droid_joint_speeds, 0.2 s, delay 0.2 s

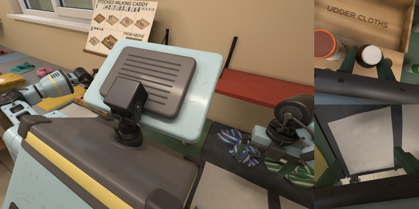R joints 158 71 -90 124 -62 109 -122, 373 -327 204, 0 0 -100, 0 -100 0, 110. L joints 117 91 -75 106 -100 63 20, 534 539 93, 58 3 -81, 5 -100 0, 39. Torso joints 285. Base. Camera -35 -173 607, 72 39 -57, 50 -86 5

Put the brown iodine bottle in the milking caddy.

[0.00, 0.00, 0.00, 0.00, 0.00, 0.00, 0.00, 0.00, -0.04, 0.01, -0.02, 0.01, -0.02, -0.06, 0.01, 1.00, 0.000, 0.000, 0.000, 0.00]
